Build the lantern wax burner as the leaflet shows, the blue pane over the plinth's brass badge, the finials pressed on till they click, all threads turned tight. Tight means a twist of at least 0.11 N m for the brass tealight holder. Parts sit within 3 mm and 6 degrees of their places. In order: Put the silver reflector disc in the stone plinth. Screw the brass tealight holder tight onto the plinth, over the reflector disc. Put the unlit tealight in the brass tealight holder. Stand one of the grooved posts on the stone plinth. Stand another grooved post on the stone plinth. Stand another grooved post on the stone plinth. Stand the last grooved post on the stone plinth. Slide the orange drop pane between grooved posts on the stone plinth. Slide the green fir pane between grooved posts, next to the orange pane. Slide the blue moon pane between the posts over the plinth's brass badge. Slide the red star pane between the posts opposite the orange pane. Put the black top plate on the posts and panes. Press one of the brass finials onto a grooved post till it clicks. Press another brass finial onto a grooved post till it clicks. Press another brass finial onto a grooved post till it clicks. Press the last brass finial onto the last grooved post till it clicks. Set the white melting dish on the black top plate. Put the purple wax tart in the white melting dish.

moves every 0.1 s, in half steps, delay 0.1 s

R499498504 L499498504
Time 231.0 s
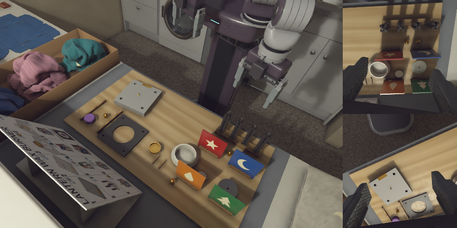C552 R525601424501600500564500423094e527494473 L567607351500600499564500423094e579497395

B505500498
L501498503 B516501492
B531501485
R491502495 B544501479
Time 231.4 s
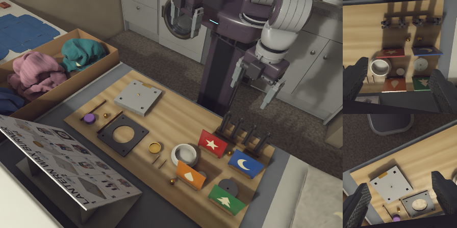C552 R522601423500600500563500422094e524494471 L563606349499600499563500422094e576497393

B551501476
B553502475
B549502476
B540501480
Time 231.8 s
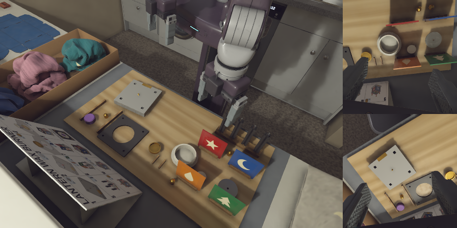C552 R499602411501600501557500418094e508494461 L535607334500600500557500418094e554498379

B526500487
hold
hold
hold
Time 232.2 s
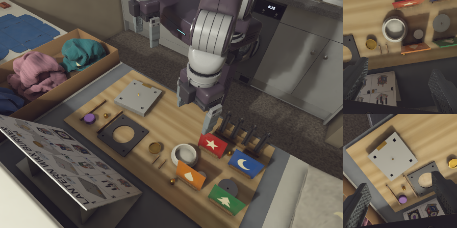C552 R490601408501600501554500416094e499493457 L524607330500600500554500416094e542497373

hold
hold
hold
L497498503
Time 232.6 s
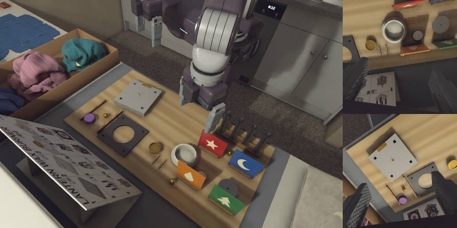C552 R491601408501600501554500416094e499494456 L525607330500600500555500416094e542497372

hold
hold
hold
R495496509 L504502499
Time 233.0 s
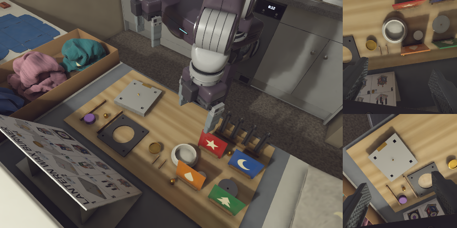C552 R491601408501600500554500416094e499494456 L525607330500600500555500416094e542497373

R484498520 L513510494500498500500
R466506547 L529536485500494500500
R447518570 L547566476500490500488
R435528585 L558586470500488500500
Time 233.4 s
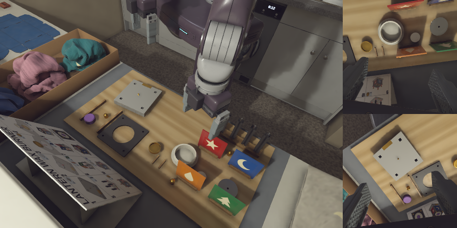C552 R486602415501600500554500416094e498493459 L529613327500600500557500418094e542499369

R430536594 L561596467498484499500
R427540595 L559600466498482499500
R427542595 L558602468498480499500
R427542595 L558602468496480499500
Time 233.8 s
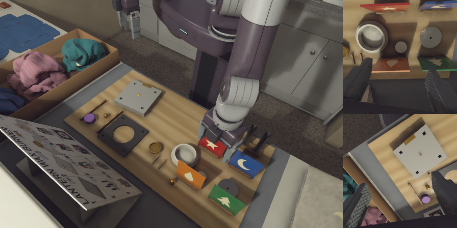C552 R473609431502600500554499416094e491493464 L540631320499600501565501424082e547513353

R427544595 L558602468496482499500
R427546597 L558604470498482499500
R429548596 L553600470498484499500
R430550594 L547594475497486497500
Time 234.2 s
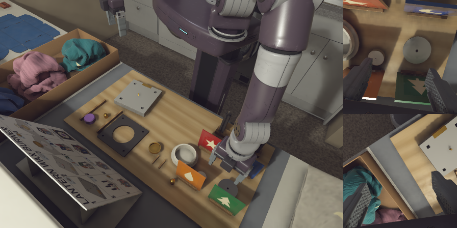C552 R455620453502600499554498416094e478497468 L554657312499600501576502435082e554533340

R431550592 L539580480497490497500
R437548581 L523552489498494499500
R450544567 L510524495
R470530542 L504506499
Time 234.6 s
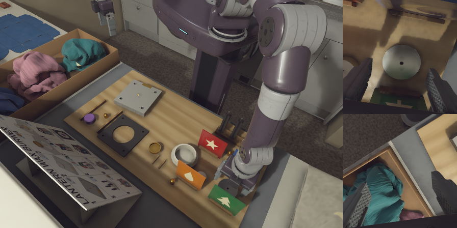C552 R441631470502600499554498416094e461505476 L561672308500600501580501440082e560550335

R487514519
hold
R501500503
hold
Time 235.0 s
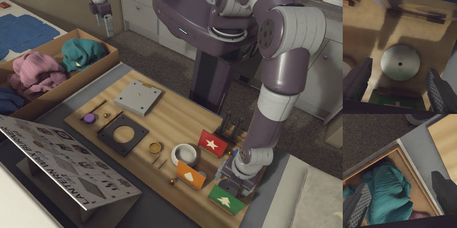C552 R439634474501600500554500416094e456509478 L561672308500600501580500440082e560551334

hold
hold
hold
R501498504 L501496503
L501496504
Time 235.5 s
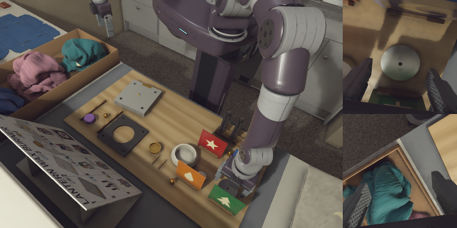C552 R439634474500600500554500416094e456509478 L561672308500600500580500440082e560551334

R501498504
R501500504
hold
hold
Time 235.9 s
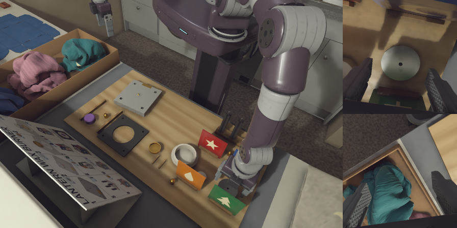C552 R439634474500600500554500416094e456509478 L561672308500600500580500440082e560550334

L501500503
L501504503
L502506501
L502508501
L500508500
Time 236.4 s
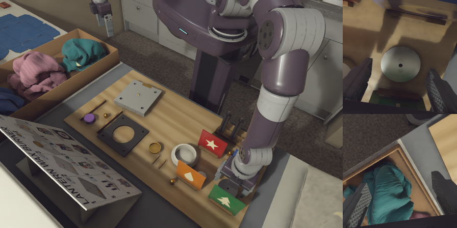C552 R439634474500600500554500416094e456509478 L561673308500600501580500440082e560551334

L500508500
L501508503
L501510503
L502508501
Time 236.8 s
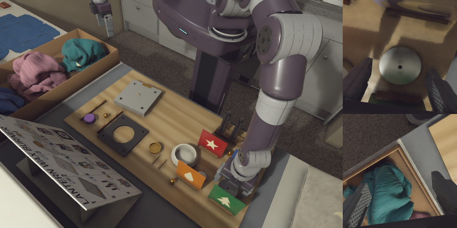C552 R439634474500600500554500416094e456509478 L561675308500600501580500440082e560554334

L502508501
L501508503
L499510504
L499508502
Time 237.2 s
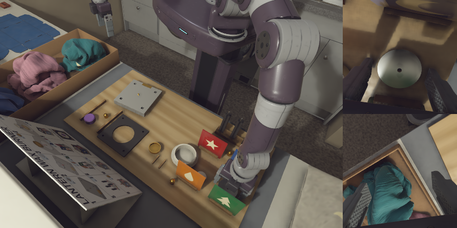C552 R439634474500600500554500416094e456509478 L562678308500600501580500440082e560556334

L501508503
L501508503
L501498503
hold
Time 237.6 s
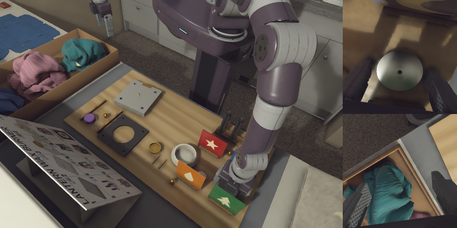C552 R439634474500600500554500416094e456509478 L561679308500600500580500440082e560557333

hold
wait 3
L499496502
hold
L501496503
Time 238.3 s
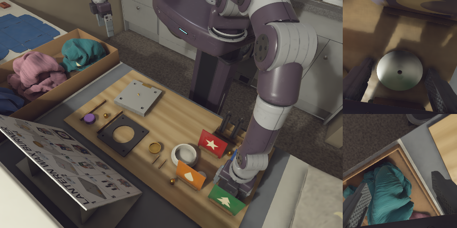C552 R439634474500600500554500416094e456509478 L561679308500600500580500440082e560557333

L501496503498500499476
hold
hold
hold
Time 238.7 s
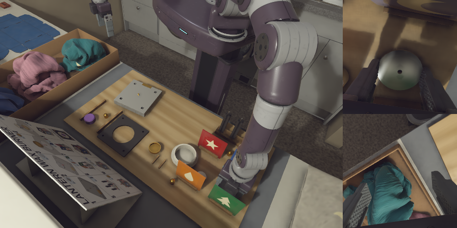C552 R439634474500600500554500416094e456509478 L561679308500600500580500440062e560557334

hold
L501498503499500502495
hold
hold
hold
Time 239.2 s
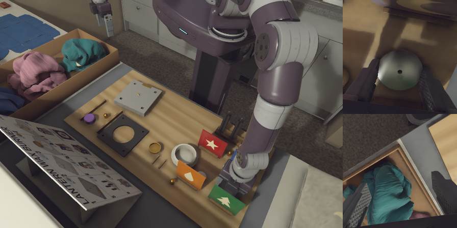C552 R439634474500600500554500416094e456509478 L561679308500600500580500440062e560557334

L499492502501500498500
L499484502
L493470508
L486460516
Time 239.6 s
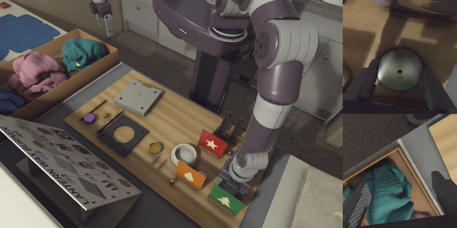C552 R439634474500600500554500416094e456509478 L561677308500600500580500440062e560555334

L473460528
L459464543
L438466560
L421470578
